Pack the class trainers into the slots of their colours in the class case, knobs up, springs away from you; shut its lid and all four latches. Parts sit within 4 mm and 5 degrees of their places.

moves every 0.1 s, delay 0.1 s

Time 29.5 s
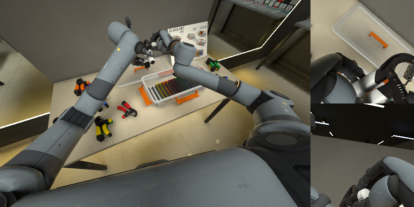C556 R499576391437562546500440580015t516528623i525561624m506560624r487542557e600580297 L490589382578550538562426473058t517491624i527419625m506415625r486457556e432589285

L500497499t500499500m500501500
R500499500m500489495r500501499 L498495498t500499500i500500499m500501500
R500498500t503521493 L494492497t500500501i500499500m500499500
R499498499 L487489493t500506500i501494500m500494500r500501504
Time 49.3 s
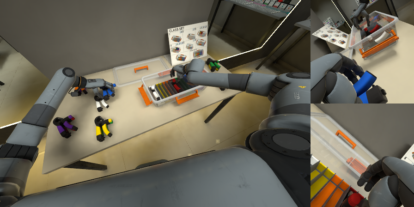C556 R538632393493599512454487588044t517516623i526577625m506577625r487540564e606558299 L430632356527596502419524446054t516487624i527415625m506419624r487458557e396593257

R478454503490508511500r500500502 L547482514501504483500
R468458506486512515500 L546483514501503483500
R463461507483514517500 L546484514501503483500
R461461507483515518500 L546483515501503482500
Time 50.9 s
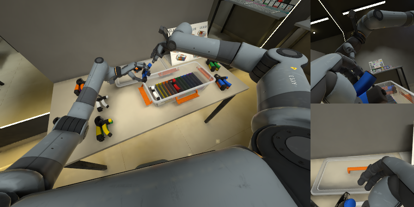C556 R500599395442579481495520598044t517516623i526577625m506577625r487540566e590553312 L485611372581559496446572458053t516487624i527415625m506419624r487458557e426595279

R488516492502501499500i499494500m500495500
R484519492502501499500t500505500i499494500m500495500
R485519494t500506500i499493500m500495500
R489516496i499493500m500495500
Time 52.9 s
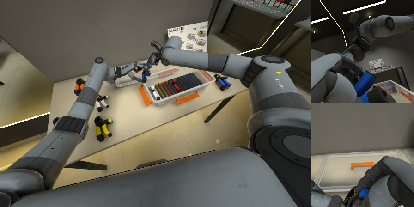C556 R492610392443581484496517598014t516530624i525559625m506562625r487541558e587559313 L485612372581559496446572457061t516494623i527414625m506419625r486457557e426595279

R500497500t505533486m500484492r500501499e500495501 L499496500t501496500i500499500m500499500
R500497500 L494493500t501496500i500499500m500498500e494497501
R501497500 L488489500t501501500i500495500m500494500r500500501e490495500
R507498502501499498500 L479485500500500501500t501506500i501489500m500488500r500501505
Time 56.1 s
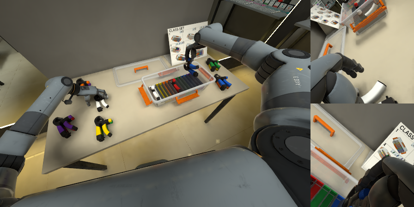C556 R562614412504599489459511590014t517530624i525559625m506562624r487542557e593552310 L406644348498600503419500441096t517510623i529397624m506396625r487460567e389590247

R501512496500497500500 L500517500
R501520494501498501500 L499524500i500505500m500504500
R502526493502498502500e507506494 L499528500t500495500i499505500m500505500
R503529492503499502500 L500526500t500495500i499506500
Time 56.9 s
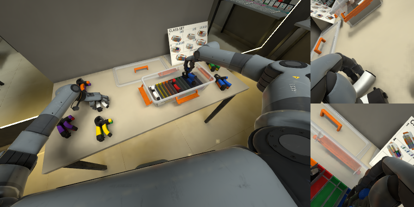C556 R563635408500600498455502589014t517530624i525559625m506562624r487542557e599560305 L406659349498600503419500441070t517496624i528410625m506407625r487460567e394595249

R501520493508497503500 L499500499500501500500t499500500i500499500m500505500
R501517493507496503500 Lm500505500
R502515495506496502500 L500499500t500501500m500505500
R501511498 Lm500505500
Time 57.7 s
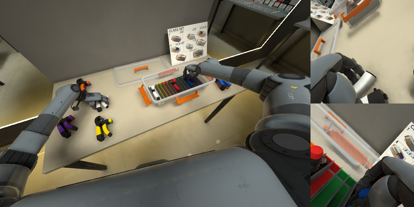C556 R564645406494599511450488586014t517530624i525559625m506562624r487542557e602565302 L406659349498600503418500442066t516496623i528409624m506418625r487460567e394595250

L500500500t502467496i499516500m500513497r500500497
Lt502465495i499517500m500516497
Rt503533486r500501499 Lt503464494i499519499m500518496r500500497
Lt503466493i499520498m500519495r500500497
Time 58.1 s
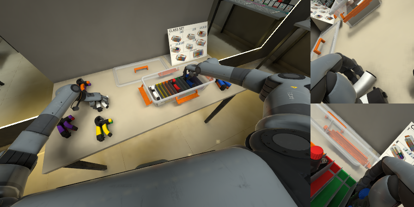C556 R564645406495599511450488586014t517530624i525559625m506562624r487542557e602565302 L406659349498600503418500442057t516490624i527414625m506419624r487460564e394595250

Lm500519495r500500497
Lt503467493r500500497
L500500501
L500500502r500499497
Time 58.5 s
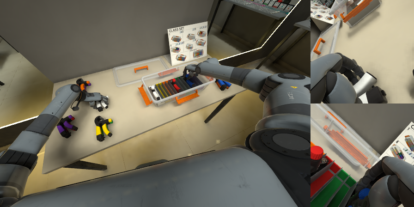C556 R564645406495599511450488586014t517530624i525559625m506562624r486543556e602565302 L406659349498600503418500442053t516488624i527416625m506420624r487460560e394595250

hold
L500501502
Lr500499499
hold
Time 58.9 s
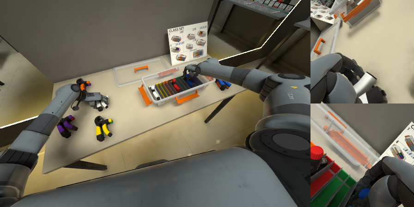C556 R564645406495599511450488586014t517530624i525559625m506562624r486543556e602565302 L406659349498600503418500442053t516488624i527416625m506421624r487459557e394595250

R501505499 L501500501
Rt501517495i499490497m500492497
Rt500499500i500499500m500499500
Ri500501500m500501500 L501497501
Rt500499500i500501500m500502500 L500492501
R501504499t500498500i500502500m500502500 L500485501
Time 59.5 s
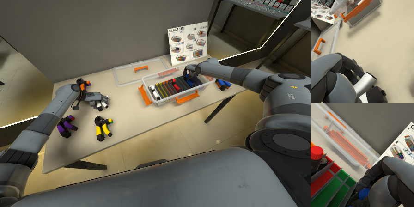C556 R564645406494599511450488586017t518528624i525561626m506563625r486543556e602565302 L406658349498600502418500442053t516488624i527416625m506421624r487458557e394594250

Rt500497500i500502500m500502500 L500477501
R501501499t500492500i501511499m500508500r500499504 L502471501500500499500
R501496498t499485500i501514499m500513500r500497506 L507468503501500497500
R501484497t499484499i501512499r500498507 L513469505501501494500
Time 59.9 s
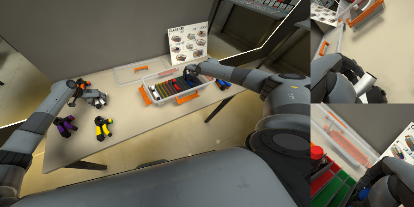C556 R564645405495599510449488586028t518524624i525568625m506569625r487542558e602564301 L407648349499600503418501442053t516488624i527416625m506421624r487458557e391592248

R501469497t499494500m500505500r500499506e510479494 L522473507501502491500
R498459497499500501500t500501500r500500504 L529477510502503488500
R491454497498501502500r500500503 L534482512502504485500
R478456497496504504500 L537485513502504484500
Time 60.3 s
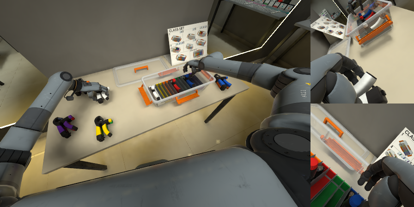C556 R563630404494599510450488586045t517515623i526577625m506577625r487540565e606555299 L418637353515599505418515445053t516488624i527416625m506421624r487458557e393592253

R463465495494507508500 L538485514502504484500
R451471494492509511500 L537486513502504483500
R446474494491510511500 L536486513503503483500e515505515
R446475493491510511500 L537486513503503484500
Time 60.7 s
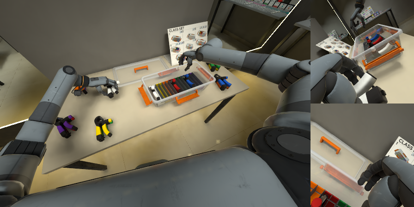C556 R545615402482598502462491592044t517516623i526577625m506577625r487540567e604552302 L435630359540592506421537451053t516488624i527416625m506421624r487458557e400595260

R446474493492510512500e488496511 L538485514502504484500
R447474493492510512500 L538486513502504484500
R448475493491510511500 L539486514503503484500
R448476493491511511500 L539487514503503484500
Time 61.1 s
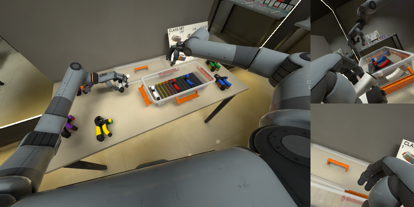C556 R521604399464593493478499597044t517516623i526577625m506577625r487540567e598551307 L453623365561579506430557457053t516488624i527416625m506421624r487458557e410597268

R447476493492511512500 L538487513502504484500
R450483493493509510500e479501514 L536487512502504485500
R457496493494506508500 L532489511502503487500
R468506494497504505500 L524492508502502490500
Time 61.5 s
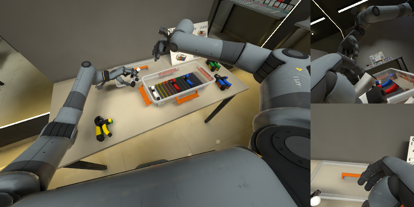C556 R498595396449585489492508599044t517516623i526577625m506577625r487540567e589552313 L470617371578562504443574463053t516488624i527416625m506421624r487458557e421595277

R481512496 L515494505501501494500
R491511498 L508497502501500497500
R497505499
R499501499 L500499500
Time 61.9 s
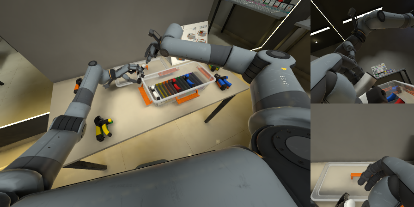C556 R490599394446583489494510599044t517516623i526577625m506577625r487540567e586555314 L476615373583555503449579465053t516488624i527416625m506421624r487458557e425594279

L499499500500500500500
hold
hold
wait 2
R501500499 L499499498i499516499m500517496r500499500
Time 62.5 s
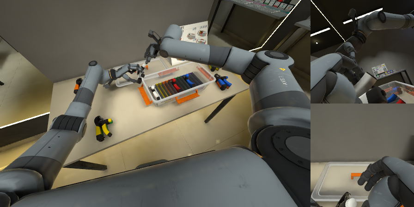C556 R490599394446583489494509599044t517516623i526577625m506577625r487540567e586555314 L476614373583555503449579465053t516488624i527416625m506421624r487458557e425594280

hold
hold
hold
R497506498t500505500i500495500m500495500
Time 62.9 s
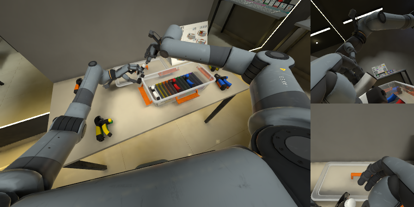C556 R490599394446583489494509599044t517516623i526577625m506577625r487540567e586555314 L476614373583555503449579465053t516488624i527416625m506421625r486457557e425594279

R492512497501501499500
R488519496501502498500i500495500m500494500
R486522496t500504500i500496500m500494500
R487521497i500496500m500494500
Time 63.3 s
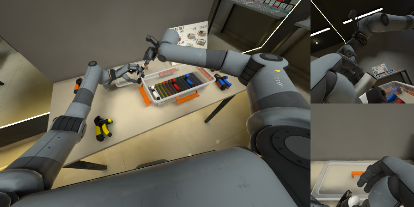C556 R486606393448585490496509600034t517521623i526572624m506571625r487540567e583560315 L476614373583555503449579465053t516488624i527416625m506421625r486457557e425594279

R490517498501500500500t500504500i500496500m500494500
R494510498t500504500i500496500m500494500
Rt500504500i500496500m500494500
Rt500504500i500496500m500494500
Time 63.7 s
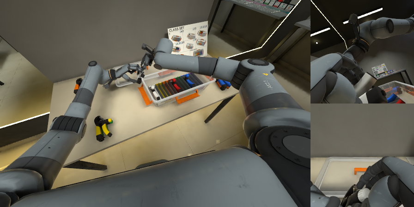C556 R483612392448585491496508600023t517525624i525567625m506563625r487540567e581563315 L476614373583555503449579465053t516488624i527416625m506421625r486457557e425594279

Rt500504500i500496500m500499499
Rt500499500i500495500
Rt500499500i500495500
Rt500507498i500498499m500495498
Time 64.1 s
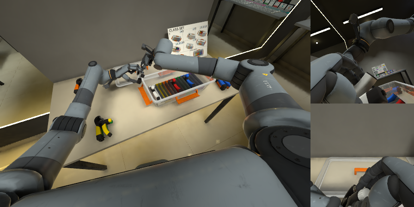C556 R483612392448585491496508600020t517526624i525563625m506563625r487540567e581563315 L476614373583555503449579465053t517489624i527416625m506421625r486457557e425594279

Rt501520495i499493497m500490496r500500498
Rt503527491i499488495m500487494r500500497
R500500500t502523492i499489496m500488495
Rt502523492i499488496m500487495r500500497
R500500500t502523492r500500497
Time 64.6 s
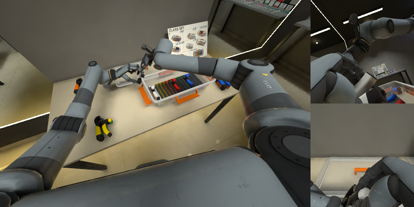C556 R483612392448585491496508600015t517529623i525562624m506561624r487540563e581563315 L476614373583555503449579465053t517488624i527416625m506421625r486457557e425594279

Rt502524491m500487494r500500497 Lt501475496i500512499m500512497
Lt500491499i500504500m500504499
Rt503526491i499487496m500486494r500500497 L500498499t501500500i500499500m500499500
R500498500i499487495 Lt501498500e498496501
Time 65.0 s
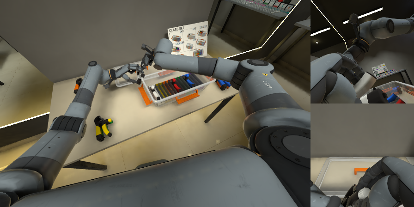C556 R483612392448585491496508600015t517530623i525562624m506561625r487540560e581563315 L476614373583555503449579465062t515496623i527414625m506419625r486457557e425594279

Rt503528490i499486495m500485493r500501498 L499497500t501495500i500499500m500499500
R500498500t503530488i499485494m500484492r500501498 L496494499t501496500m500499500
R500498499 L492492499t501500500i500496500m500494500r500501501
Rt503531487i499484494m500483491r500501499 L483487499t502505500i501489499m500487499r500501505
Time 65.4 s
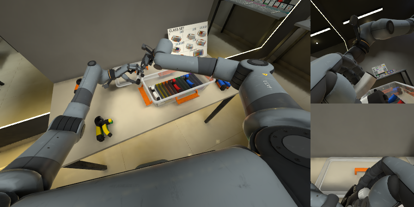C556 R483611392448585491496508600015t517530623i525562624m506561625r487541557e581563315 L474613373583555503449579465065t516496623i527412625m506417625r486457557e423594279

R500498500r500502499 L475484496500500501500t502511500i501484499m500484499r500503507
R500498500501499499500 L471490487498500504500t501514499m500484499r500502507
R501497499501498497500 L470498477497499508500t500509499m500490500r500501505
R505497498501496494500 L471508465497498513500i500498500
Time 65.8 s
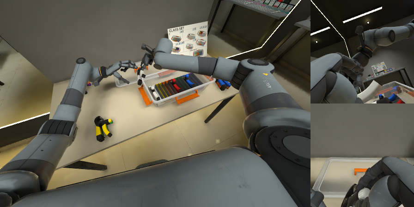C556 R483611392450586491494507600015t516529623i525561624m506561625r486543556e580562315 L462609367579561503444574463096t517510623i529396624m506398624r487460565e414596272

R510497498501493491500 L473514455497498516500i500501500
R514496498502490487500 L475518451496499517500e464508451
R516496498503488485500e501481502 L475519452495499517500
R517497498503487484500 L474520452495498517500
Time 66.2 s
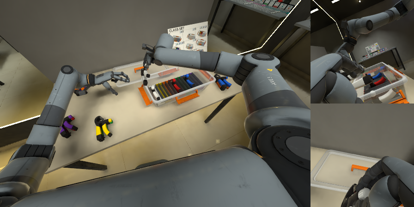C556 R489610391468594488481506598015t516529623i525561624m506561625r486543556e581556317 L450617347561579501429556457095t517510622i528400625m506396624r487460566e399599251

R517497498502487483500 L475520452495498517500
R516497497502488484500 L475519452495499518500
R515499496503489485500 L474519452496499518500
R514502494502490487500 L474520453496499517500
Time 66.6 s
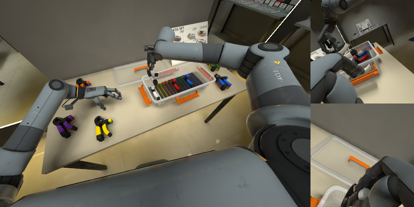C556 R497610390494599488465509593015t516529623i525561624m506561625r486543556e581550317 L438626325538593497419532451095t517510622i528401626m506396624r487460566e388595229

R513505492501492490500 L475520453495498517500
R510508490500496494500 L476519454495498517500
R507510490500498498500 L478518458496499516500
R504508492 L483513469497499512500
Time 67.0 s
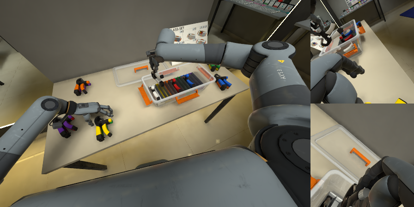C556 R502613386504599489459511590015t516529623i525561624m506561625r486543556e583550316 L426635305513599492415507447095t517510622i528401626m506396624r487460566e383586211

R503505495t506532487i499486494 L489508481497499507500
R501502498 L495504492498500503500
hold
hold
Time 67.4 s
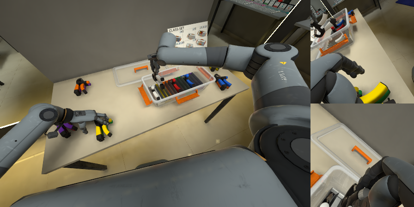C556 R503615385504599489459511590015t517529623i525561624m506560624r486543556e584550315 L423638300507599489416500447095t517510622i528401626m506396624r487460566e382583207

R499499499
R499499499 L500499499
hold
R500502500500500499500 L500504499t500490501i500502499m500505500
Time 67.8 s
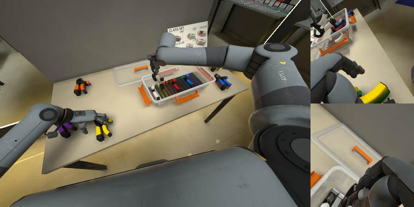C556 R502615385504599489459511590015t517529623i525561624m506560624r486543556e584551315 L423637300507599489415500447095t517510622i528401626m506396624r487460566e382583207

R501508499 L500513498500501500500
R501516497 L500521497500502500500i500502499m500505500
R502523496501501501500 L501527497500502500500t500494500i500503499m500505500
R503526495503501501500e504512497 L501528497t500493500i500505500m500505500
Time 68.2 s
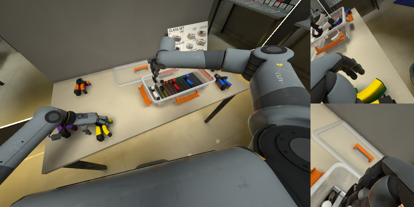C556 R503621384505599490459511591015t517529623i525561624m506560624r486543556e584554315 L423646299507599489414500449079t517500623i528404625m506403624r487460566e384586208

R503528494504500502500e507512495 L501524497t500493500i499505500m500505500
R503528493504500502500e506514495 L501516498t500493500i499506500m500505500
R503526494505500502500e507515494 L501506498t500494500i500505500m500505500
R501523495506499503500 Lt499500500i500501500m500505500
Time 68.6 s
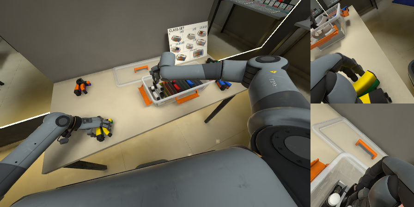C556 R504634382502600497459503591015t517529623i525561624m506560624r486543556e587560313 L424654298507599489414500449067t517493623i528410624m506409624r487460566e385588207

R501521494507498504500 L500500500m500505500
R501517493508497504500 Lm500505500
R502515494507496503500 Lm500505500
R501513496504496502500 Lm500505500
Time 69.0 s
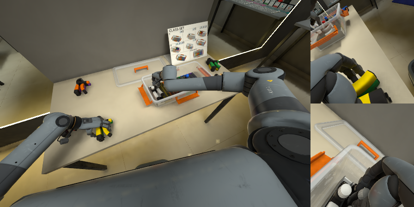C556 R505642380497600508455491589015t518529623i525561624m506560624r486543556e591568309 L423653298507599489414500449065t516494623i528409625m506415625r487460566e385588207

R500510498 Lt500499500i500501500m500501500
R499505499 Lt501486500i499507500m500505499r500500499
R499502499 L499500499t502472497i499513500m500511498r500500497
Rt503532487i499486495m500483491 Lt503464494i499518500m500516497
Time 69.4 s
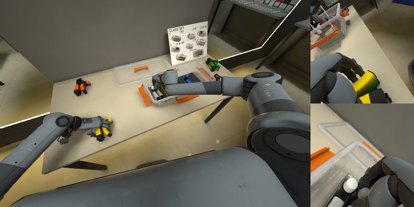C556 R505645379496599509454490588015t518530623i525561624m506560624r486543556e591570309 L423653298507599489414500449061t516491624i527411624m506416624r487460565e385588207

Lr500500497
Lt503465493i498520499m500519496r500500497
Lm500519495
Lr500500497
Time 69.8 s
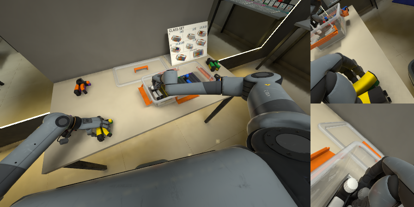C556 R505645379496599509454490588015t518530623i525562624m506560624r486543556e591570309 L423653298507599489414500449054t516488624i527415625m506419624r487460561e385588207

hold
Li499517498m500517496r500499497
hold
hold
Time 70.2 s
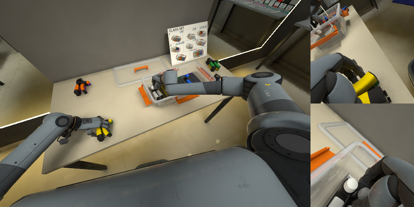C556 R505645379496599509454490588015t518530623i525562624m506560624r486543556e591570309 L423653298507599489414500449053t516488624i527416625m506419624r487459558e385588207

L500500501r500499499
Rt502531487
hold
L501500500
R501501500
Rt501524491i499489496m500487493
Rt500508498i500496499m500495498 L500499500
R500500500t500499500i500501500m500501500 L500497500
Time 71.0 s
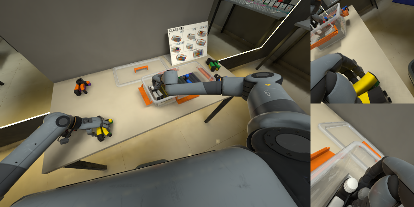C556 R505645379496599509454490588015t518529623i525562624m506561624r486543556e591570309 L424653298507599489414500449053t516488624i527416625m506420624r487458557e385588208

Rt500499500i500501500m500501500 L500490501
Rt500499500i500502500m500501500 L501481502
Rt500498500i500502500m500502500 L504474507501501497500
R501498499t500495500i501506500m500507500r500499502 L507470515501501493500
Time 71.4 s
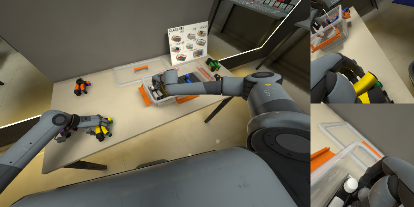C556 R505645379496600509454490588020t518527623i525565624m506563625r486543556e591570309 L424646300509599490414502449053t516488624i527416625m506420625r487458557e384586208

R501491499t499489500i501511500m500514500r500498505 L513471527501501488500
R501482499501500500500t499490500i501511500m500513500r500497506 L518476537502501483500
R500469499m500507500r500498507e507479501 L521480542502502481500
R499456499499500501500t500498500r500499505 L522481544502502480500
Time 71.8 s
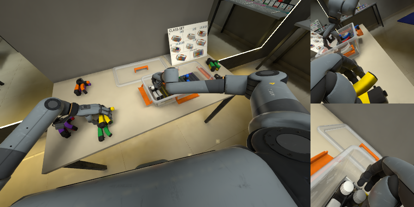C556 R505637379496599510454489588043t517517624i526576625m506577625r487540563e593565308 L432635314531595491416523451053t516488624i527416625m506420625r487458557e386593221

R491449501496503505500r500500504 L523482545502502479500
R481447505492507510500 L523482545503501479500
R471449509488511514500 L522482545503501480500
R462451511485514518500 L522483545503501480500
